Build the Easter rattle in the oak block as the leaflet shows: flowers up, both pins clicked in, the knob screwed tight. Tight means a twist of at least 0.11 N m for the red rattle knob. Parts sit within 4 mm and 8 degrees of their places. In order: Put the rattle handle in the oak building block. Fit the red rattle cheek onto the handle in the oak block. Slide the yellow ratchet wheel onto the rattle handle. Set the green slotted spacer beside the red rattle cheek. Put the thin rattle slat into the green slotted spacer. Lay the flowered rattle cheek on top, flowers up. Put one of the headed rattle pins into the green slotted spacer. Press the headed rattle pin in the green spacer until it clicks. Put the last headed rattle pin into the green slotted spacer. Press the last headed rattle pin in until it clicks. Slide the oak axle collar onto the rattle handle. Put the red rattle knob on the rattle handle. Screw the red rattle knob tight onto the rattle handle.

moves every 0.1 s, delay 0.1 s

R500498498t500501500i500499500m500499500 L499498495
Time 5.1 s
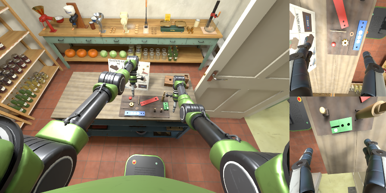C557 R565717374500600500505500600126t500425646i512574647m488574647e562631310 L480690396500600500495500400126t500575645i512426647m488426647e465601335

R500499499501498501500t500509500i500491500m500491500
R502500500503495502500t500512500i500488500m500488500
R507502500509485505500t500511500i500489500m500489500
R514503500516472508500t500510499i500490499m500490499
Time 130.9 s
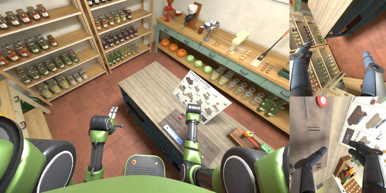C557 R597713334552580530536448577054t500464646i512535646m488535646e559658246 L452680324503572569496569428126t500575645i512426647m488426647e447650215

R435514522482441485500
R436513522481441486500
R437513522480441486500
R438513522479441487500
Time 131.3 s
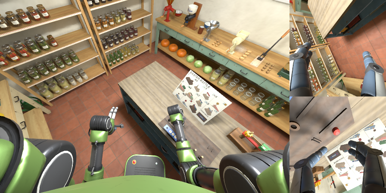C557 R576718342540580545470466589054t500464646i512535646m488535646e559658247 L452680324503572569496569428126t500575645i512426647m488426647e447650215

R439513523478441488500
R440512522477441489500
R441511522477441490500
R442511522476442491500
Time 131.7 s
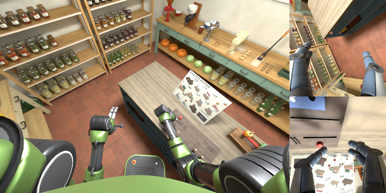C557 R556722350521587544417493555054t500464646i512535646m488535646e557657253 L452680324503572569496569428126t500575645i512426647m488426647e447650215

R443511522474442492500
R443511522473443494500
R444511522472443495500
R446510521474445497500
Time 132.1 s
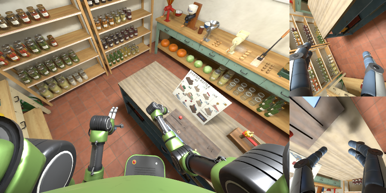C557 R536727357506597525401508492054t500464646i512535646m488535646e551656263 L452680324503572569496569428126t500575645i512426647m488426647e447650215

R451509520478450498500
R463506515484462500500
R476504509491475501500
hold
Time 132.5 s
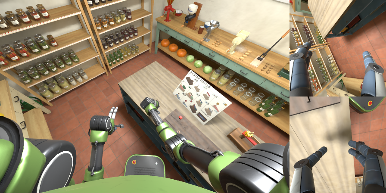C557 R521730362501600502419502441054t500464646i512535646m488535646e544651275 L452680324503572569496569428126t500575645i512426647m488426647e447650214

R496500500499495501500
hold
hold
R500499499500500500500
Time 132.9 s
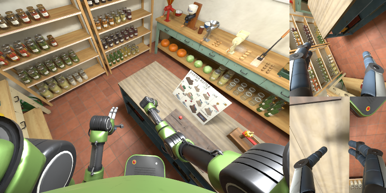C557 R519730363500600500424500436054t500464646i512535646m488535646e543651277 L452680324503572569496569428126t500575645i512426647m488426647e447650214

hold
B498498500
B491491500
R501499499 B482482500
B472473500
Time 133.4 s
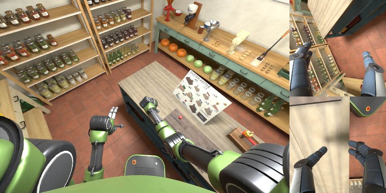C557 R519730362501600500424500436054t500464646i512535646m488535646e544650276 L453680323504572569497569428126t500575645i512426647m488426647e448650213

B464466500
B458460499
B456456499
B455455500
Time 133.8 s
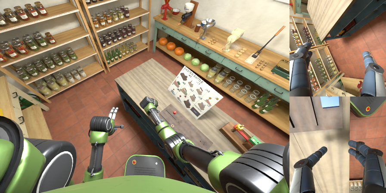C557 R519730362500600500423500436054t500464646i512535646m488535646e544651276 L453680323504572569496569428126t500575645i512426647m488426647e447650213

B456457500
B459461500
B465466500
B473473500
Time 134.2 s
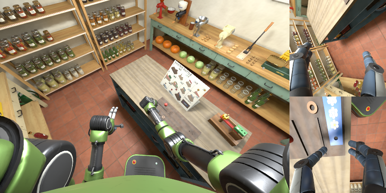C557 R518730363500600500423500436054t500464646i512535646m488535646e542650278 L452680324503572569496570428126t500575645i512426647m488426647e446650215

B482482500
B491491500
hold
hold
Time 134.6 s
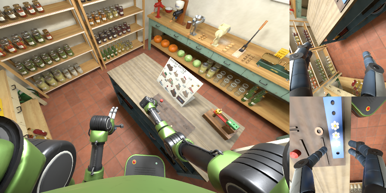C557 R518730364500600501424500436054t500464646i512535646m488535646e541651280 L451680325503572570496570429126t500575645i512426647m488426647e445650216

hold
hold
hold
hold
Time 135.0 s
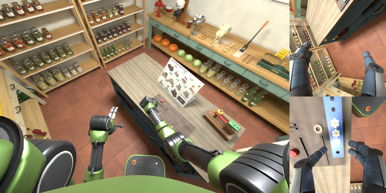C557 R519730363500600500423500436054t500464646i512535646m488535646e544650277 L453680323504572569496569428126t500575645i512426647m488426647e448650213

hold
hold
hold
hold
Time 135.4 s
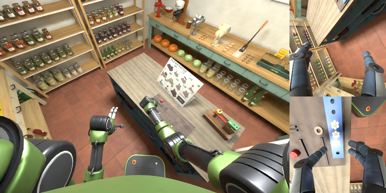C557 R519730363500600500424500436054t500464646i512535646m488535646e542650278 L452680324503572569496570428126t500575645i512426647m488426647e447650215

hold
R501499498
R501499498
R501499499
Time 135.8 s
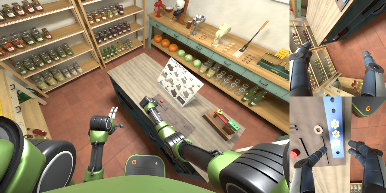C557 R519730363500600500423500436054t500464646i512535646m488535646e543650277 L452680324504572569496569428126t500575645i512426647m488426647e447650214

R502500500
R503502500
R504505500
R504506499
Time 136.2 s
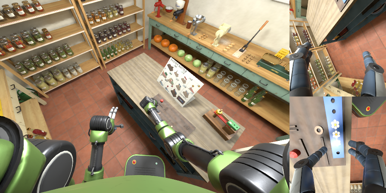C557 R519730363500600500424500436054t500464646i512535646m488535646e543650278 L452680324503572569496569428126t500575645i512426647m488426647e447650214

R503506499
hold
hold
hold
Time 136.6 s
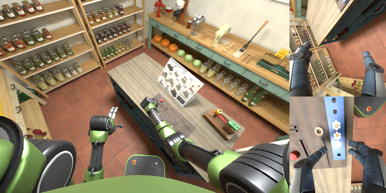C557 R520732363500600500423500436054t500464646i512535646m488535646e543650278 L452680324503572569496569428126t500575645i512426647m488426647e447650214

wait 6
R502500499
hold
hold
hold
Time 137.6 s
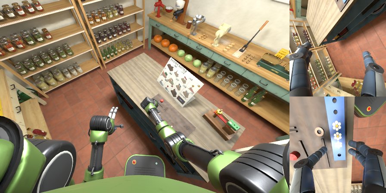C557 R520733363500600500423500436054t500464646i512535646m488535646e543650278 L452680324503572569496569428126t500575645i512426647m488426647e447650214

hold
B495495500
B485485500
B476476500
B474474500
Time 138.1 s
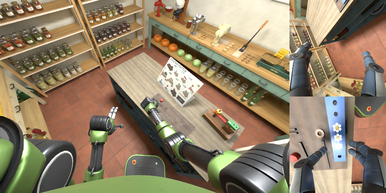C557 R522733362501600500423500436054t500464646i512535646m488535646e545650275 L453681323504572569497569428126t500575645i512426647m488426647e449650212

B480480500
hold
hold
hold
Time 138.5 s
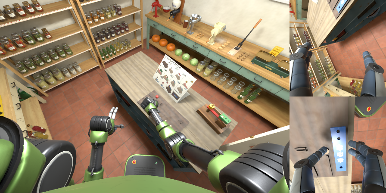C557 R518732365499600501424500436054t500464646i512535646m488535646e539651282 L451679325503571570496570429126t500575645i512426647m488426647e443650218

hold
hold
hold
hold
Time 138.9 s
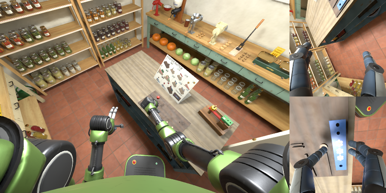C557 R522733362501600500423500436054t500464646i512535646m488535646e545650276 L453681323504572569497569428126t500575645i512426647m488426647e449650212

hold
hold
hold
hold
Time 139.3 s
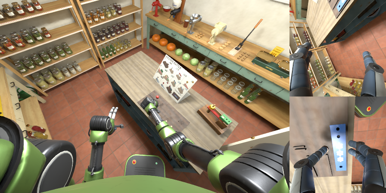C557 R520732364500600500424500436054t500464646i512535646m488535646e542650279 L452680324503572570496570428126t500575645i512426647m488426647e446650215

hold
hold
R501497497
R501496497
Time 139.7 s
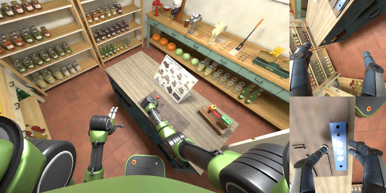C557 R521733363500600500423500436054t500464646i512535646m488535646e543650277 L452680323504572569496569428126t500575645i512426647m488426647e447650214

R501496497
R501498496500501500500
R501501497
R500502497
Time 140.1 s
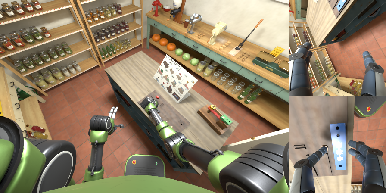C557 R520732363500600500423500436054t500464646i512535646m488535646e543651277 L452680324503572569496569428126t500575645i512426647m488426647e447650214

R500502498
hold
hold
hold
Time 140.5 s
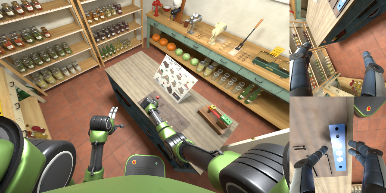C557 R520732362500600500423500436054t500464646i512535646m488535646e543651277 L452680324503572569496569428126t500575645i512426647m488426647e447650214

hold
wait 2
R500503499
R499508499
R499517500
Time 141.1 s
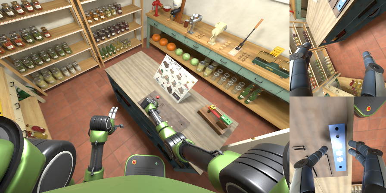C557 R520733362500600500423500436054t500464646i512535646m488535646e543651277 L452680324503572569496569428126t500575645i512426647m488426647e447650214

R498522500
R499521500
R499515500
R500509499
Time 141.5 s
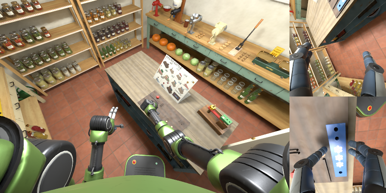C557 R520740362500600500423500436054t500464646i512535646m488535646e542649280 L452680324503572569496569428126t500575645i512426647m488426647e447650214

hold
hold
hold
hold
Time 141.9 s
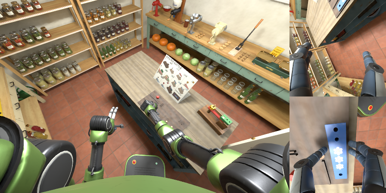C557 R520741363500600500423501436054t500464646i512535646m488535646e541649281 L452680324503572569496569428126t500575645i512426647m488426647e447650214

Rt500504500i500496500m500496500
Rt500505500i500495500m500495500
Rt500505500m500495500
Rt500505500i500495500m500495500
Rt500505500i500500501m500499500
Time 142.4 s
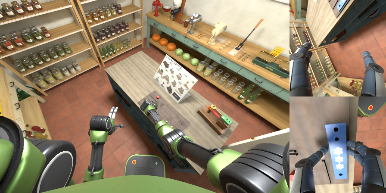C557 R520741363500600501423501436047t500467646i512531646m488531647e541649281 L452680324503572569496569428126t500575645i512426647m488426647e447650214

Rt500506500
Rt500506500i500501500
Rt500506500
Rt500501499i500498499
Rt500508498i500492499m500493499
Rt500515495i500486497m500487497
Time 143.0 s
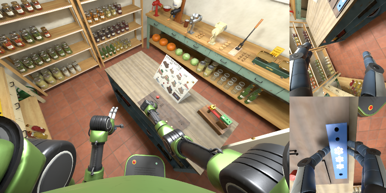C557 R520741363501600501423501436042t500472646i512531647m488531647e541649281 L452680324503572569496569428126t500575645i512426647m488426647e447650214

Rt500520494i500483496m500483496
Rt500518494
Rt500518494i500483496m500483496
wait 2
R502497499
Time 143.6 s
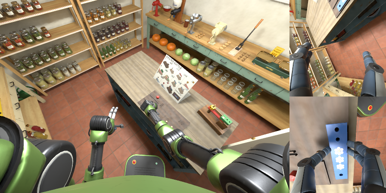C557 R520741362500600500423500436038t500474645i512530647m488530647e541649281 L452680324503572569496569428126t500575645i512426647m488426647e447650214

R505493499
R515483497
R527473495
R544464491500501500500
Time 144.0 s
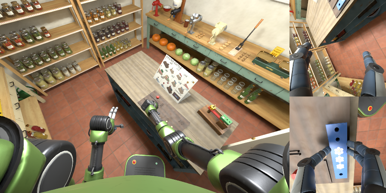C557 R522738362500600500423500436038t500474645i512530647m488530647e543650279 L452680324504572569496569428126t500575645i512426647m488426647e447650214

R557459488
R567459485500502501500
R572463484500502500500
R576469484500503500500
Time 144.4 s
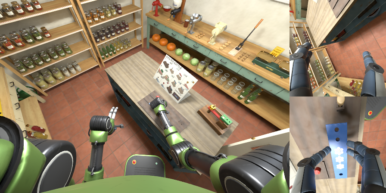C557 R540726359499600500422500437038t500474645i512530647m488530647e551654268 L452680324504572569496570428126t500575645i512426647m488426647e447650214

R578475484
R580478484500503500500
R580480483
R580480483500503500500
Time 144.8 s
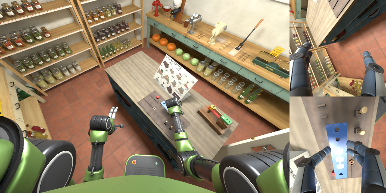C557 R566717354499600500420499440038t500474645i512530647m488530647e558657258 L452680324504572569496569428126t500575645i512426647m488426647e447650214

R580480483
R580480483500503499500
R580480483
R580480483500503499500
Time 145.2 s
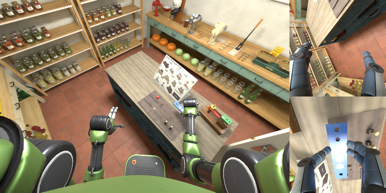C557 R592711349498600500419498442038t500474645i512530647m488530647e560657255 L452680324504572569496569428126t500575645i512426647m488426647e447650215

R581480483
R581480483500503499500
R581480483
R580480483500503499500
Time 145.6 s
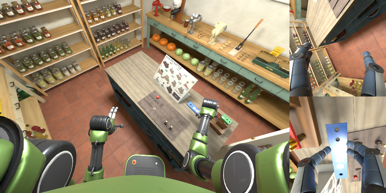C557 R618705344498600500417498444038t500474645i512530647m488530647e564657257 L452680324504572569496569428126t500575645i512426647m488426647e447650214

R579480484
R575481484500502500500
R568482485500502500500
R551486488
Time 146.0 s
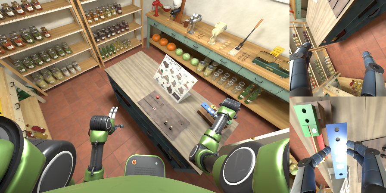C557 R644699339498600500416498446038t500474645i512530647m488530647e573655264 L452680324503572569496569428126t500575645i512426647m488426647e446650214

R532491492
R515495496500501499500
hold
hold
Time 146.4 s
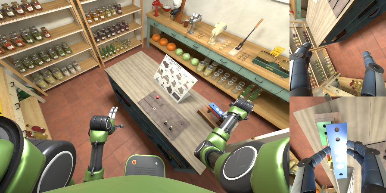C557 R655696337498600500415498447038t500474645i512530647m488530647e580652267 L452680324503572569496569428126t500575645i512426647m488426647e446650214

hold
hold
hold
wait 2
Rt500517495i500482495m500483495
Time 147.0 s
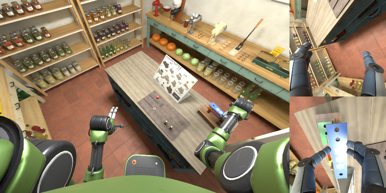C557 R655696337499600500415499448038t500474645i512530647m488530647e580652267 L452680324503572569496569428126t500575645i512426647m488426647e446650214

R498498499
hold
R498498499
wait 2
R502498501
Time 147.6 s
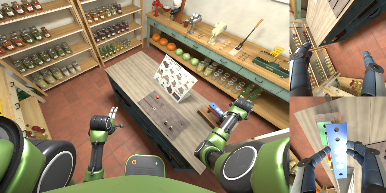C557 R655696337499600500415499448038t500474645i512529646m488529646e580652267 L452680324503572569496569428126t500575645i512426647m488426647e446650214

R507497504
R516497509
R522499513501500501500
R520502511
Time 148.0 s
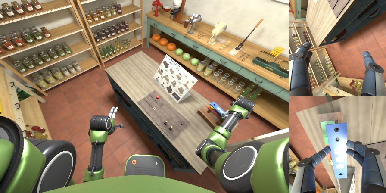C557 R658696339499600500415499448038t500474645i512529646m488529646e582652269 L452680324503572569496569428126t500575645i512426647m488426647e446650215

R513503507
hold
R500500500
hold
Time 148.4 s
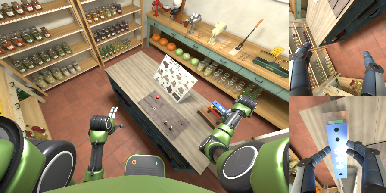C557 R662697341497600500415498448038t500474645i512529646m488529646e586649272 L452680324503572569496569428126t500575645i512426647m488426647e446650214

hold
R499499499
hold
hold
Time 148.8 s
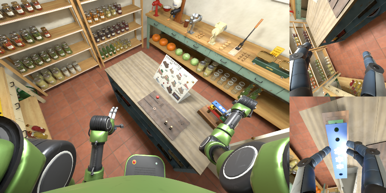C557 R662697342498600500415498448038t500474645i512529646m488529646e587649273 L452680324503572569496569428126t500575645i512426647m488426647e446650214

hold
R499501499
R499503499
R499504499
R499504499500499500500
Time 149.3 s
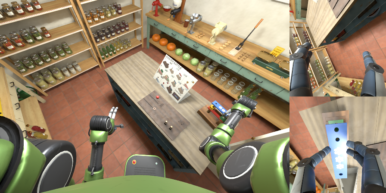C557 R662698342498600500415498448038t500474645i512529646m488529646e586649273 L452680324503572569496569428126t500575645i512426647m488426647e446650214

hold
hold
hold
hold
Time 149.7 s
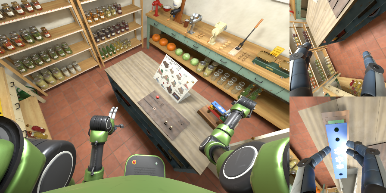C557 R662699342498600500415498447038t500474645i512529646m488529646e586649272 L452680324503572569496569428126t500575645i512426647m488426647e446650214

R499499499
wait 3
R499500499
hold
R499501499
R499501499
R499501499
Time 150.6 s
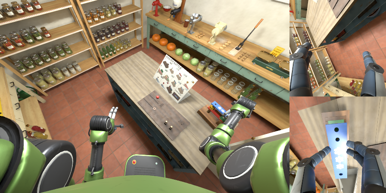C557 R662699342498600500415498447038t500474645i512529646m488529646e586649272 L452680324503572569496569428126t500575645i512426647m488426647e446650214

R499501499
R499502499
R499503499
R499503499
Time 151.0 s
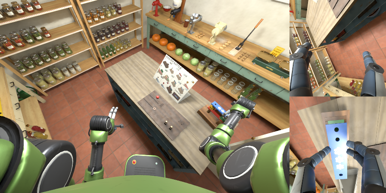C557 R662700342498600500415498447038t500474645i512529646m488529646e586649272 L452680324503572569496569428126t500575645i512426647m488426647e446650214

R500502499
hold
R499500499
hold
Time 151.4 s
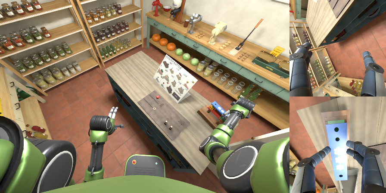C557 R662701342498600500415498447038t500474645i512529646m488529646e586649272 L452680324503572569496569428126t500575645i512426647m488426647e446650214

hold
hold
R499500499
R499502498500500499500
R499504498
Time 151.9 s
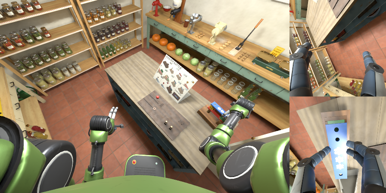C557 R662702342498600500415498447038t500474645i512529646m488529646e586649272 L452680324503572569496569428126t500575645i512426647m488426647e446650214

R499505498
R500506498
R500506498
R501505497
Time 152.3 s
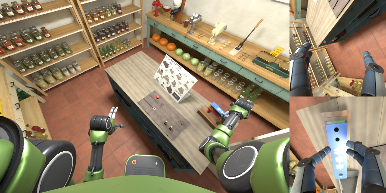C557 R662704341498600500415499447038t500474645i512529646m488529646e586649272 L452680324503572569496569428126t500575645i512426647m488426647e446650214

R501505497500501500500
R501504496
R501503496
hold
